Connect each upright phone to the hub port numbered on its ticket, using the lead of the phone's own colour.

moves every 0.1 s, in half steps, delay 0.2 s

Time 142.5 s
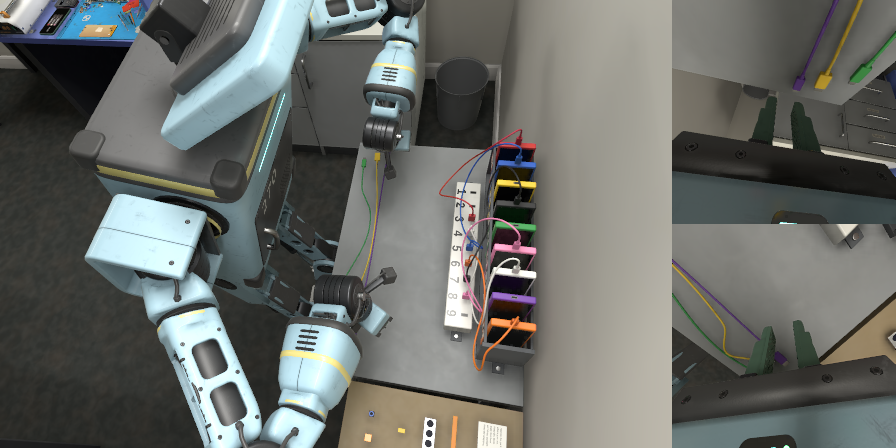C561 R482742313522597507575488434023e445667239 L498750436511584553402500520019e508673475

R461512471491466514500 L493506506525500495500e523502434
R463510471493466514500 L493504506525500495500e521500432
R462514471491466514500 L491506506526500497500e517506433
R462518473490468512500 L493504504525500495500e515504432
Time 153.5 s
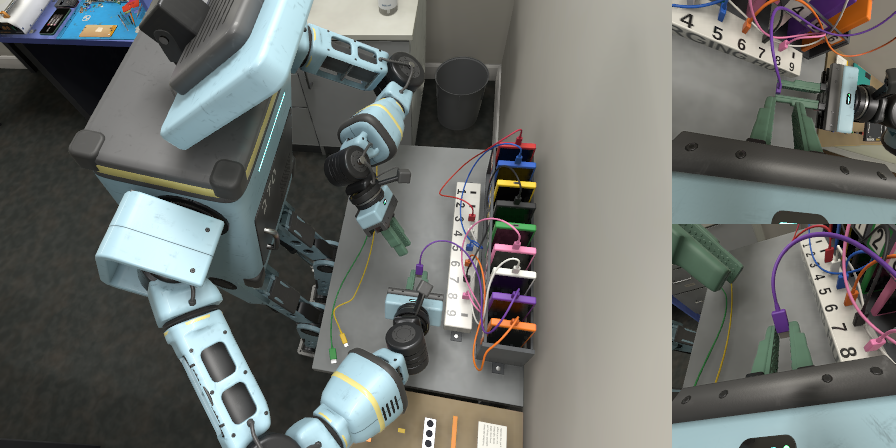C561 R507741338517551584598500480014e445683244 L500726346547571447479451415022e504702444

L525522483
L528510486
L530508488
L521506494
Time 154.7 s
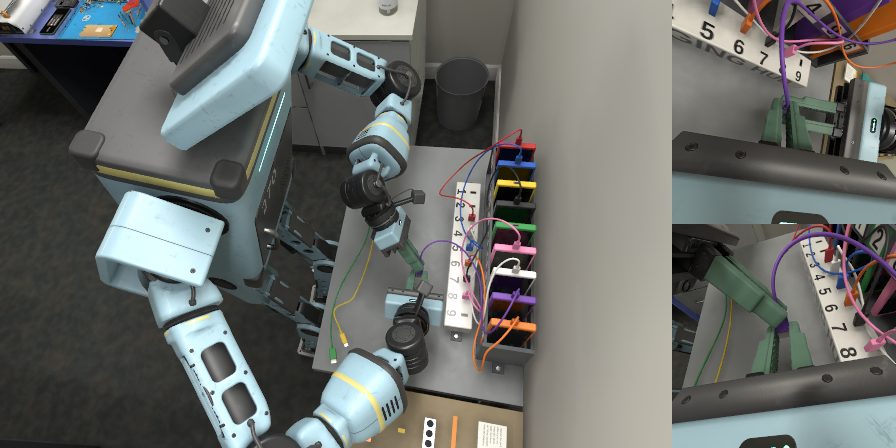C561 R507741338518551584598500479014e445683244 L508736340548571448482449416006e502704442

R500500498500500500512
hold
hold
hold
R495492487
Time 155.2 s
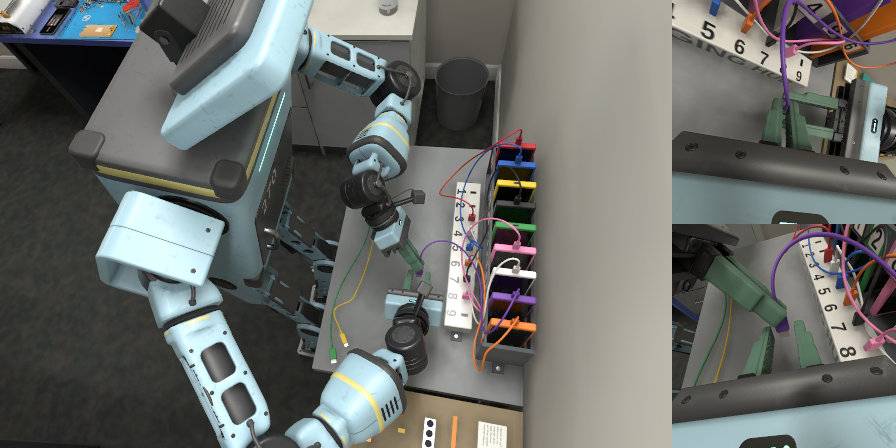C561 R507741338518551584598500479026e445683244 L508736340548571448482450415006e502704442

R487474454496500501500e472468475
R475468427490500502500e458448464 L500502492506500499500
R465482428478500504500 L501504473520500496500
R455502440471500506500 L502508459531500494500e512478408
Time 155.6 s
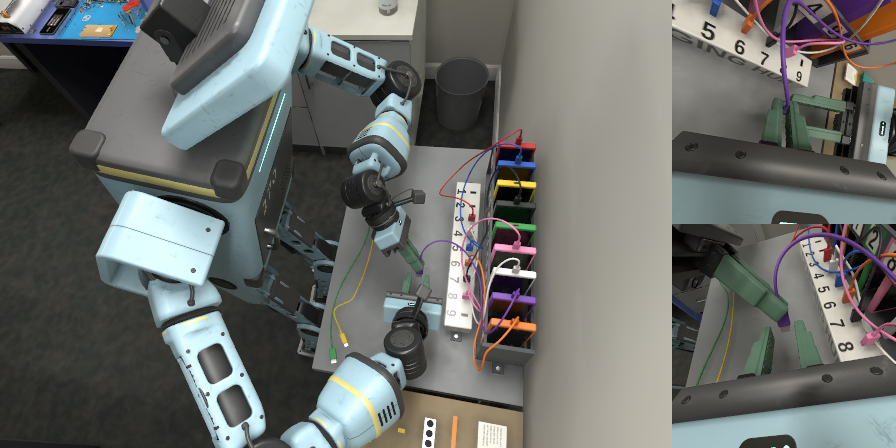C561 R506739333518552584598500479026e442680242 L508736340547571448482450415006e502704442

R455510448467500507500 L503508454537498492500e510472396
R453512450465500507500 L505506456537498492500
R454512452463500508500 L503506456537500492500
R454512452463500508500 L505506456535500493500
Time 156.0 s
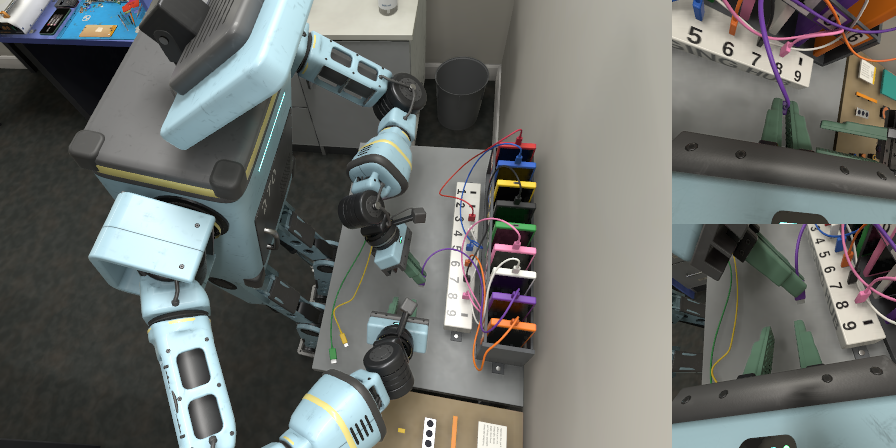C561 R496737318515570570598500479026e432667235 L509738331552579466481472406006e504699420

R454512452465500509500 L516514458531500494500
R456512452465500509500 L530520465524500495500
R456512452465498507500 L540526478
R461508461471498506500 L548524486e500492492
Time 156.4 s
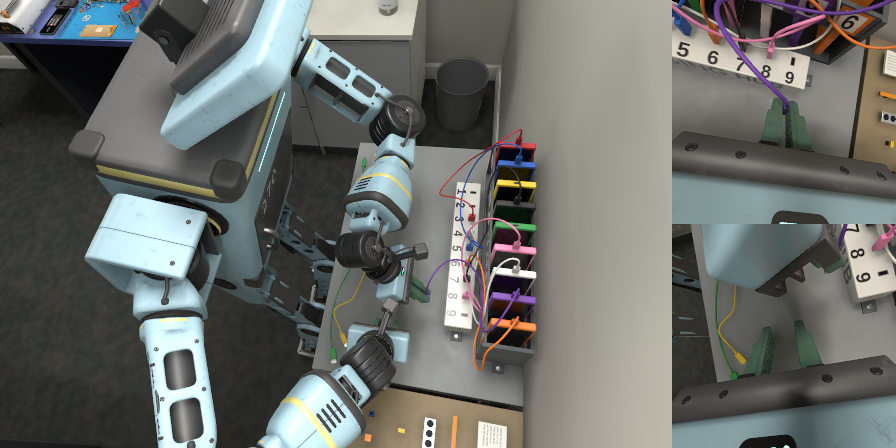C561 R485740308510587549598500479026e427662233 L511740322556582486480497402006e500694403

R480504480484500503500 L553518491e506490499
R495500495494500501500 L551508490
L545504491
L537502492
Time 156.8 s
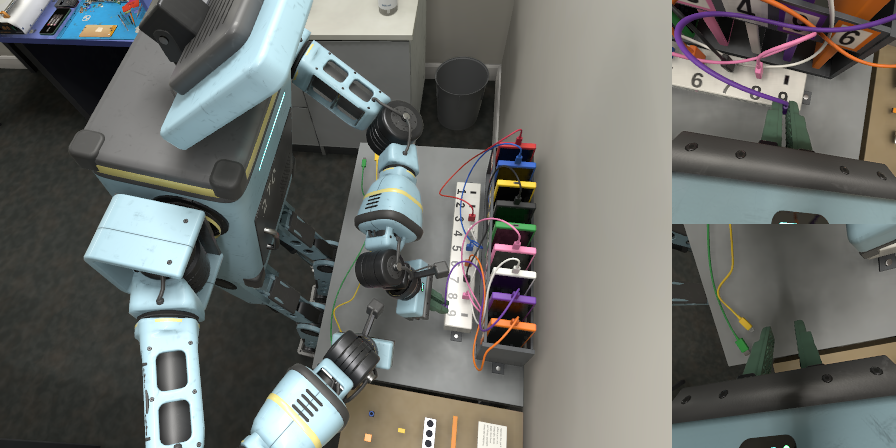C561 R479741301507594534598500479026e424661232 L521745319556582489480500402006e500693402

L529502494
L520502496
L508506498
L502508500
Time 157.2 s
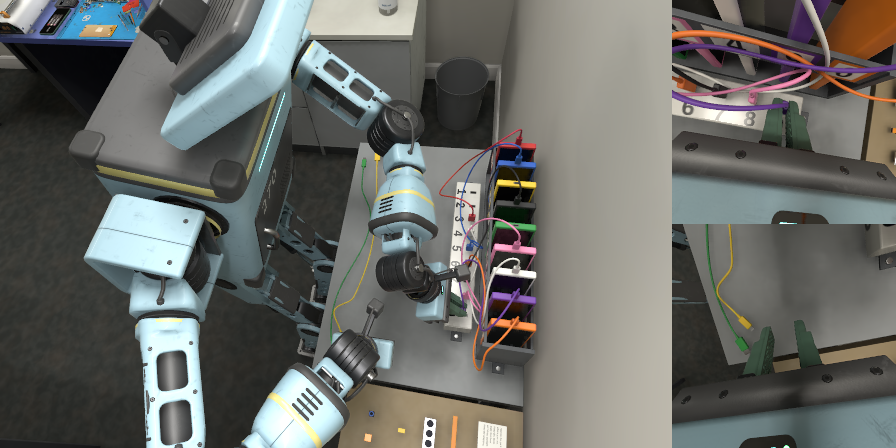C561 R479741301507594533598500480026e425661232 L529745317556582488480500402006e500692400

L500510500
L498510500
hold
hold
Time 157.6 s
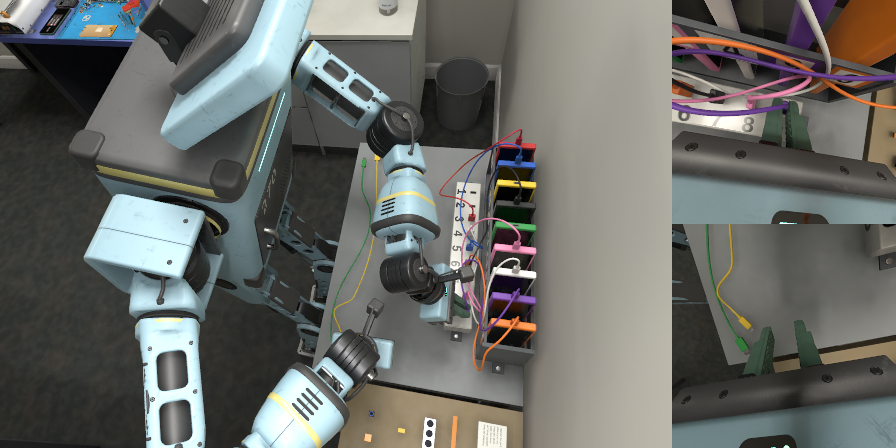C561 R479741301507594533598500480026e425661232 L530747317556582488480500402006e500692400

hold
L500510500
L498518502
L498522502
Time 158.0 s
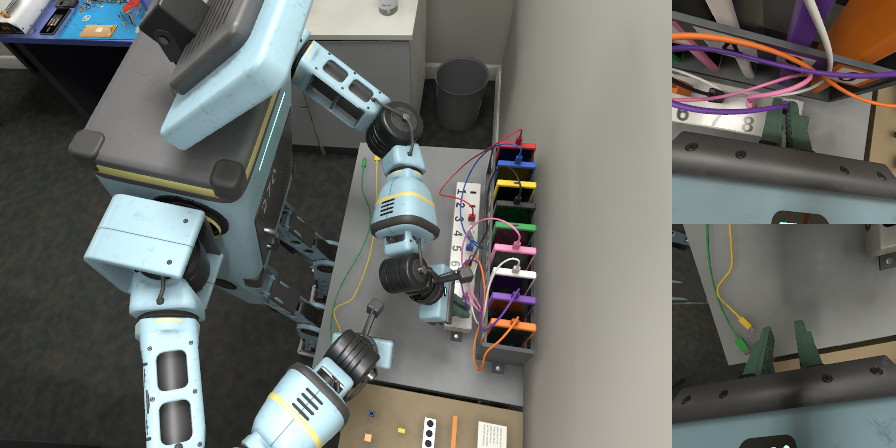C561 R479741301507594533598500480026e425661232 L530748317557582488480500402006e500692400

L498522502
hold
L498524502
hold
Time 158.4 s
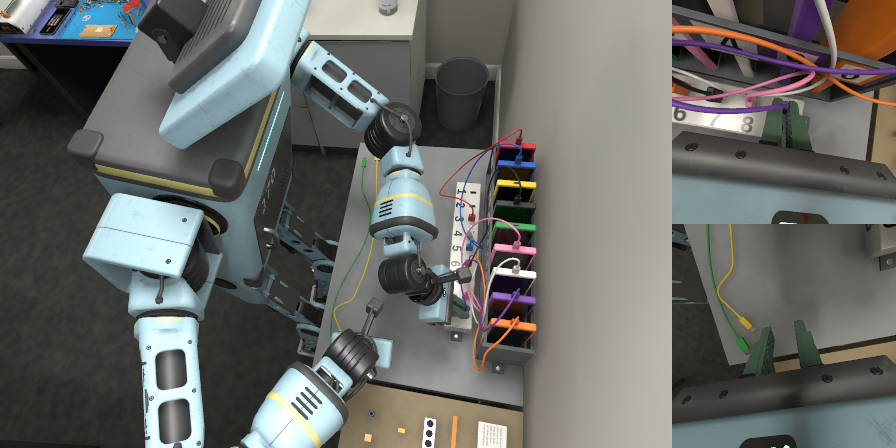C561 R479741301507594533598500480026e425661232 L530748317558581488480499402006e499693400

hold
L498514502
L500504500503500504511
L500502500
L502496500500500502500e504490499
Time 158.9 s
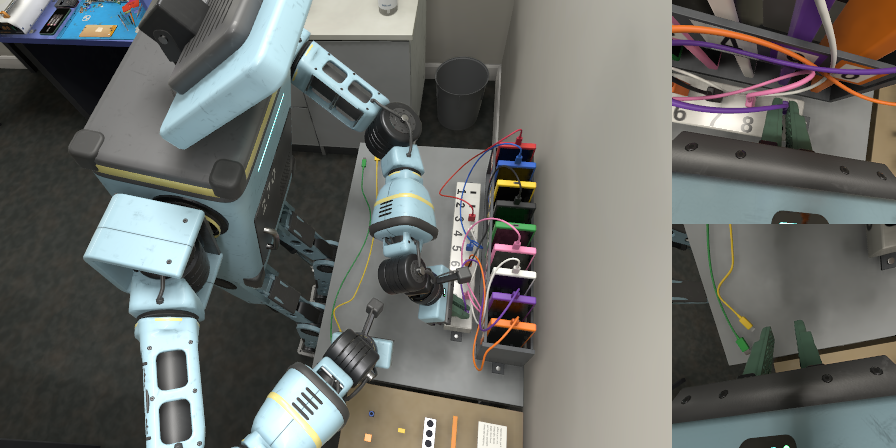C561 R479741301507594533598500480026e425661232 L530748317557581488480500402008e499693400

hold
R498502500498500500493 L498496500
R492506502488496500500 L488478502500500500500
R488508502477492498500 L475454505500502498500
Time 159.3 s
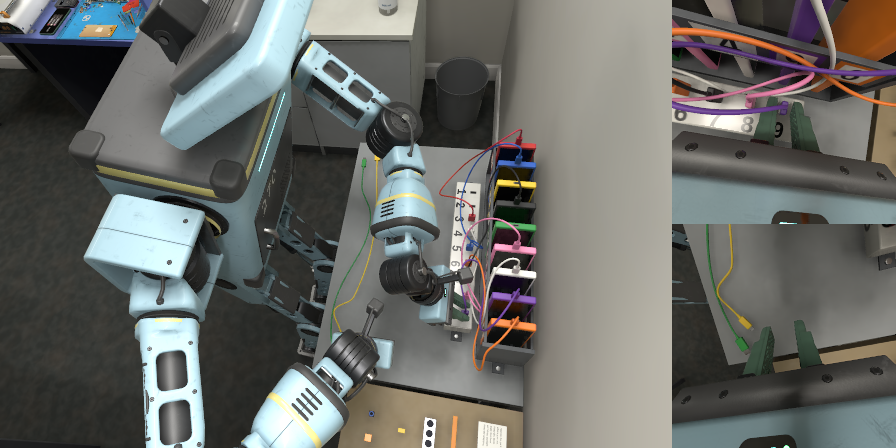C561 R479741301507594533598500480026e425661232 L530748317556582488480500402017e500692400

R487506505473490497500 L453446510502508500500
R487506505471490498500 L434454515505514503500e515488515
R486506503471492498500 L420466526507522505500e517492523
R486506503471492498500 L419478541512528508506e517498533
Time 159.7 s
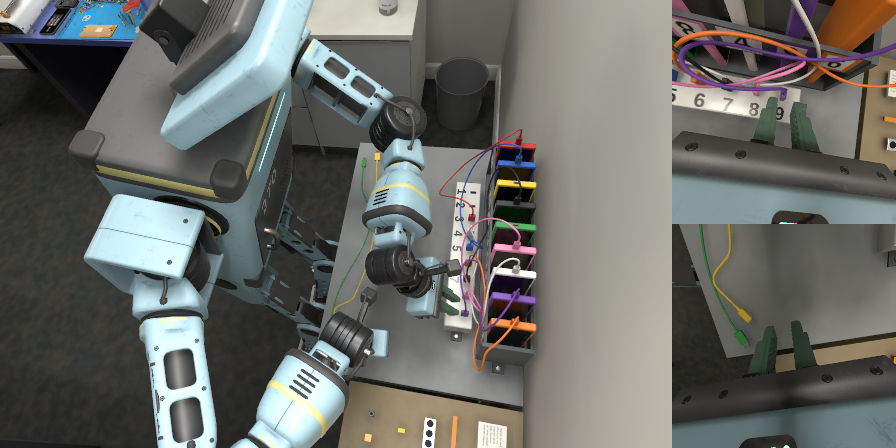C561 R476742302507599515599495487019e431663234 L520738319556582486474501403017e503690403

R486506503471490498500 L433490563514532509500e522502551
R488506502471490498500e555508521 L453500581514532509500e527500572
R487504505471490498500 L470510596514532509500e528500588
R489502504471490498500 L480512602514532509500e526494597
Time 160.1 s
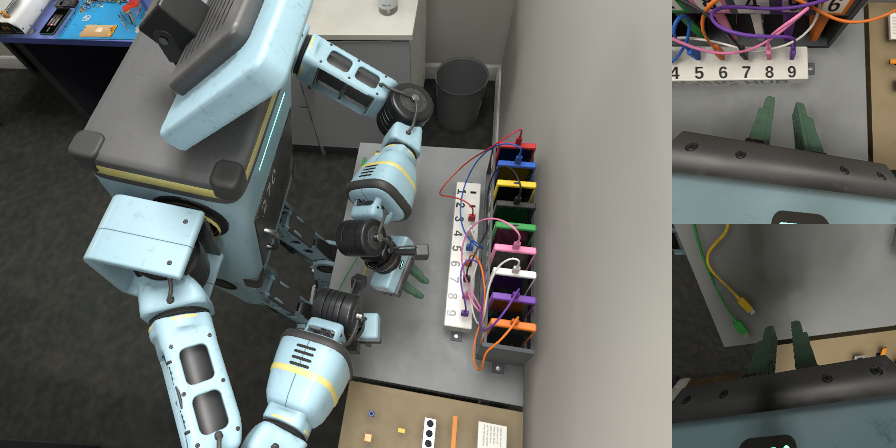C561 R474744302508600497600492494019e439665236 L507735329548586482456506411023e506690410

R486506503471490500500 L481516606515532511500e521492604
R488504502473492497500 L480514604515532511500e515486603
R487504505473492497500 L481516606514532509500e509484604
R487502505471490498500 L481514606512532510500e505480605
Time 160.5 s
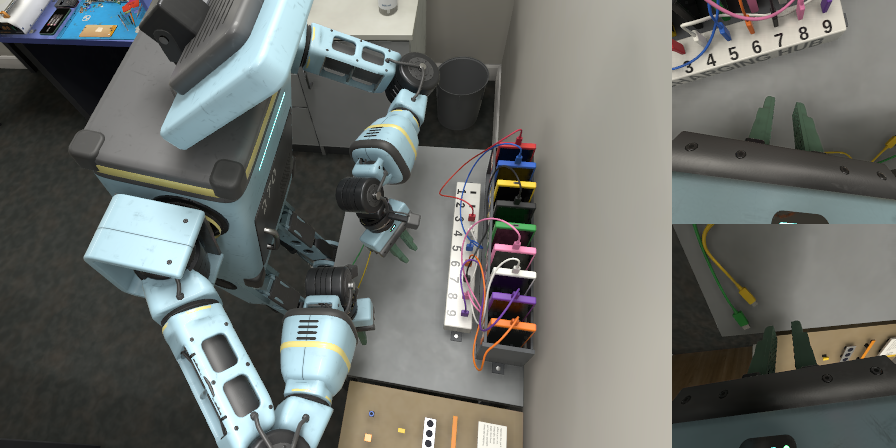C561 R471744303511596474599489505019e454669244 L501737354536591480433511427023e512688436

R487502505471490498500 L481514606515532511500e497476607
R487502505471490498500 L480512604514532509500e490472604
R489502504471490498500e555518560 L480512604514532509500e482468604
R487502505471492500500e561510567 L481514606515532511500e474468603
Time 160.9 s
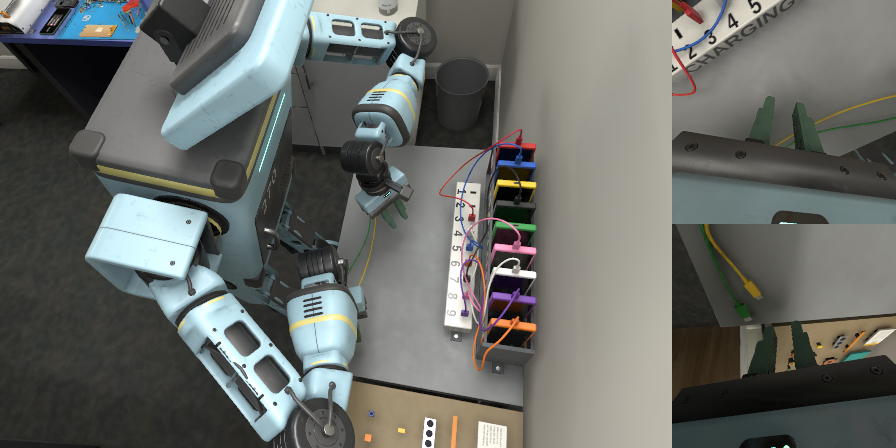C561 R469744304515589457599489513019e463673252 L498739374526595482418512444023e512685453

R489500504471492498500e559504572 L483512606512532510500e468464602
R487502507471490498500e557506578 L481514606512532510500
R489500506471490498500e557494590 L484514603514532509500
R489498506471492500500e557484601 L488516602514532509500
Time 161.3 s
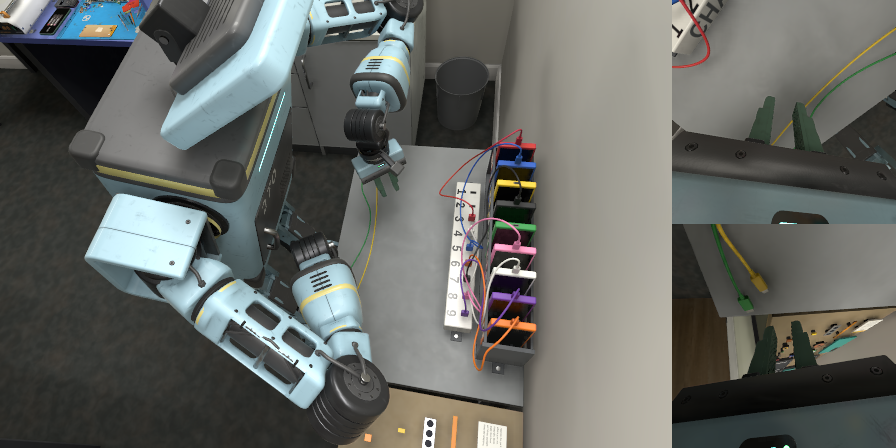C561 R466745305520578440597492522019e476676266 L493742397516598485406510466023e507677476

R489500506473492499500e550488606 L491518606514532509500
R487502507473490497500e539496604 L491518608514532509500
R487504507471490498500e525506603 L485518607514532509500
R489514506473492499500e514512597 L480520602512530510500
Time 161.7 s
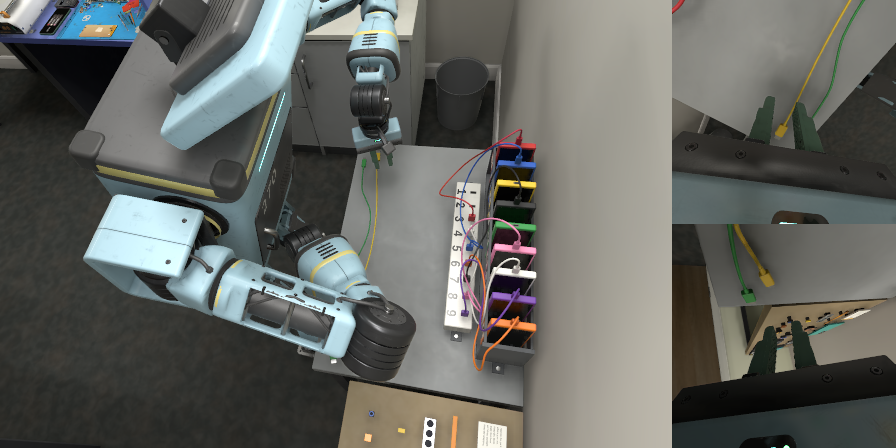C561 R464745306526563427595496531019e487674287 L491746420506600492401505491023e495669495

R493536504484496499500e501526567 L478536572509522506500
R496550501492498500500e488544521 L482548534505512503500
R500536498e487536496 L490536510
R500514498e494514493
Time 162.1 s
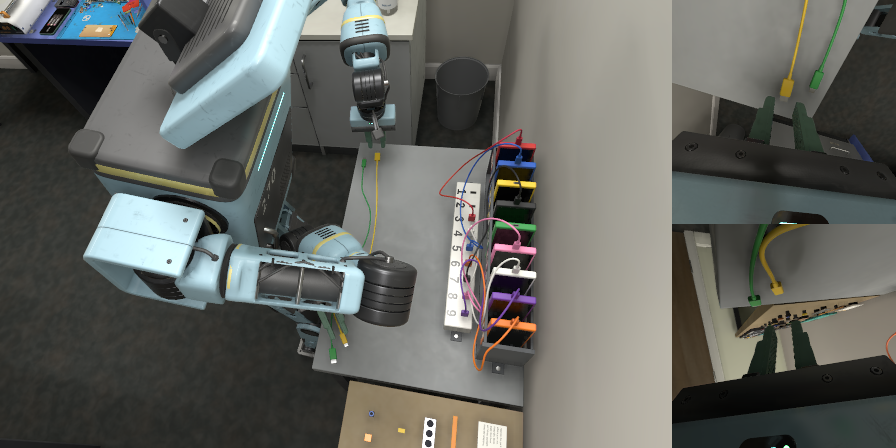C561 R462750307531550419593500536019e491677307 L486752438500600499400500510023e480664508

hold
hold
hold
hold
